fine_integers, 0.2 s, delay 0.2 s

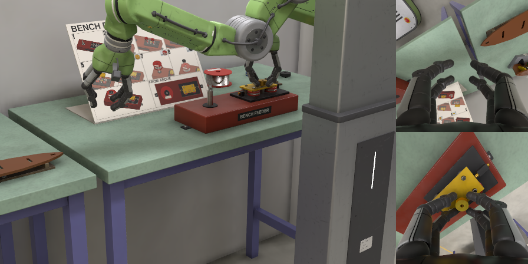R 309 -92 98, -1 0 -100, -66 -75 1, 16, tips 18 -16 146, 18 16 146, -18 16 146, -18 -16 147. L 243 480 157, 41 4 -91, 42 88 22, 30, tips 18 23 146, 18 -23 146, -18 -23 147, -18 23 147. Base. Camera -1003 1163 569, 75 -58 -33, -61 -79 0
30873,-9185,9827,29356,-11023,-128,1599,1815,-1603,14649,1842,1596,14644,-1842,1587,14636,-1842,-1582,14673,24273,47988,15728,6547,26575,1885,3012,1846,2285,14612,1842,-2327,14619,-1842,-2303,14667,-1842,2302,14680,0,0,0

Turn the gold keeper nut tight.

30875,-9201,9879,31306,2662,-38,1584,1819,-1602,14654,1842,1565,14634,-1842,1578,14641,-1842,-1537,14669,24288,47993,15729,6549,26585,1883,3004,1846,2293,14611,1842,-2262,14616,-1842,-2228,14622,-1842,2310,14686,13,2,0
